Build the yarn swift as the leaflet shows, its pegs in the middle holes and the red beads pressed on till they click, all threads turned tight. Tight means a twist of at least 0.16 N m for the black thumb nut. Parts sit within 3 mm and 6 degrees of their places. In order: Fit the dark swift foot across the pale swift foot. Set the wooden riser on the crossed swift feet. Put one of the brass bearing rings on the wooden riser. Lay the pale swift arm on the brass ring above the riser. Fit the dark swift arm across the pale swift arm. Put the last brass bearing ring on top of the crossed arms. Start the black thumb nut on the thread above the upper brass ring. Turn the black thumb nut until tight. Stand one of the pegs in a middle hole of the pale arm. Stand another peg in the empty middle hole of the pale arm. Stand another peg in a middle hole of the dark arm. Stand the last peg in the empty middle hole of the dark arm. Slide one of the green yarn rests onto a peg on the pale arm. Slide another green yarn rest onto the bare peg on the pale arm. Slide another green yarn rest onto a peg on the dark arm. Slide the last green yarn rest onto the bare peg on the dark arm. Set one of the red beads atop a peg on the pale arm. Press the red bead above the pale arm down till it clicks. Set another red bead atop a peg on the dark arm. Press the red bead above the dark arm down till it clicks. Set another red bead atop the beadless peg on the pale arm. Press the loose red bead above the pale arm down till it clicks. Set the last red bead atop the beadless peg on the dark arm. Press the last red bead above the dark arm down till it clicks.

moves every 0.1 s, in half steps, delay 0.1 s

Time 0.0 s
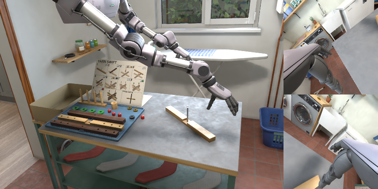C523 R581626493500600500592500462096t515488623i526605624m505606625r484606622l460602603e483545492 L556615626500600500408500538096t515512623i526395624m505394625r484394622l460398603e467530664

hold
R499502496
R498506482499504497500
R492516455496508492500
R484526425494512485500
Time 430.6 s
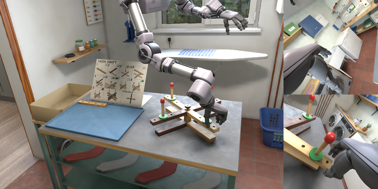C523 R571639483500600500590500545048t515516624i523578625m505579625r489540566l473537559e500561525 L634558613536591478461536585096t515512623i526395624m505394625r484394622l460398603e572523719

R499528502
R500516500
hold
hold
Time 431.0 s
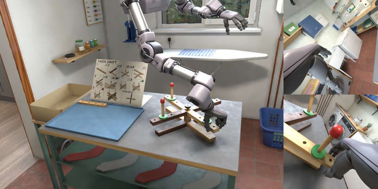C523 R571644483500600500590500544048t515516624i523578625m505579625r489540566l473537559e503560524 L634558613536591478461536585096t515512623i526395624m505394625r484394622l460398603e572523719

hold
Rt500503500i500498500m500498500
Rt500506500i500495500m500495500
Rm500495500
Rt500504500i500495500m500495500
Rt500503500i499495500m500495500
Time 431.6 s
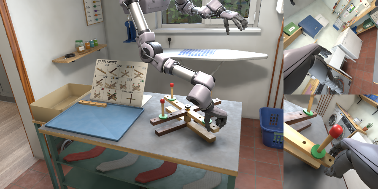C523 R571644483500600500590500545039t515521624i523574625m505574625r489540566l473537559e503560524 L634558613536591478461536585096t515512623i526395624m505394625r484394622l460398603e572523719

Rt500503500i499495500m500495500
Rt500499500i500499500m500495500
Rt500502499i500498499m500499499
Rt501507499i500496499m500498499r500500499l500500499
Rt501513498i500495499m500497498r500500497l500500497
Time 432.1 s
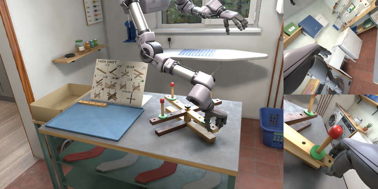C523 R571644483500600500590500544034t515521624i523570625m505570625r489540566l473537559e503560524 L634558613536591478461536585096t515512623i526395624m505394625r484394622l460398603e572523719

R502500501i500494499m500496499
R506500502500498500500m500495499r500500497l500500498
R508500503500496500500i499493499r500500497l500500498
R506500502m500494498l500500498
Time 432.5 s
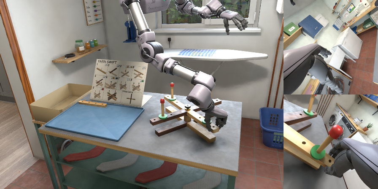C523 R571644484500600500589500545032t515523624i523570625m505570625r489540562l473538556e503560524 L634558613536591478461536585096t515512623i526395624m505394625r484394622l460398603e572523719

R502500501r500500497l500500498
hold
Rr500501497l500501498
hold
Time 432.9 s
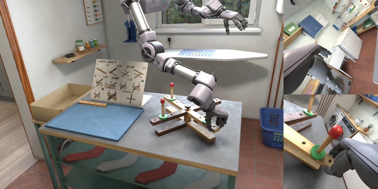C523 R572644484500600500589500546032t515523624i522569626m505569625r489540559l473538554e504560524 L634558614536591478461536585096t515512623i526395624m505394625r484394622l460398603e572523719

hold
R502500501500498500500m500495499r500501499l500501498
R504500501
R504500501500498500500
R502500501
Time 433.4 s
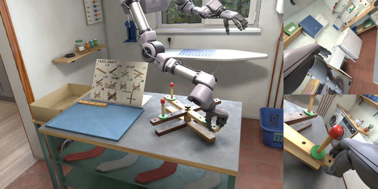C523 R572644484500600500588500547032t515523624i522569626m505569625r488542556l472539551e505560524 L634558613536591478461536585096t515512623i526395624m505394625r484394622l460398603e572523719

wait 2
Rt501506499i500497499m500498499
Rt501500500i500499500m500499500
Rt500499500i500501500m500501500
hold
Rt499500500i500501500m500501500
Rt500499500i500501500m500502500
Rt500495500i500505500m500505500
Rt500493500i501508500m500507500r500499505l500499504
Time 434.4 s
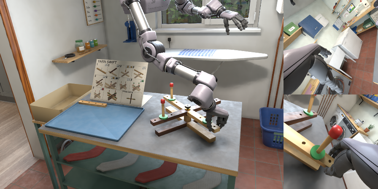C523 R572644484500600500588500547036t514520624i523571626m505571626r488542556l472539551e505559524 L634558613536591478461536585096t515512623i526395624m505394625r484394622l460398603e572523719

Rt500495500r500498506l500499505
Rt500499500i500503500r500498506l500500506
Rr500499505l500499505
hold
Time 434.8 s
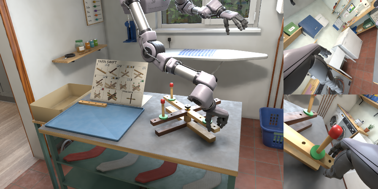C523 R572644484500600500588500547049t515515624i523579626m505578626r489540562l473538556e505559524 L634558613536591478461536585096t515512623i526395624m505394625r484394622l460398603e572523719

R500486500
R500464500
R500438500
R499416502r500500501
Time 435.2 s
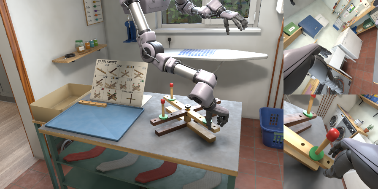C523 R572641484500600499588500547048t515515624i523579626m505578626r489540565l473537559e503560525 L634558613536591478461536585096t515512623i526395624m505394625r484394622l460398603e572523719

R500398500
R500388500
R506390494
R515394482
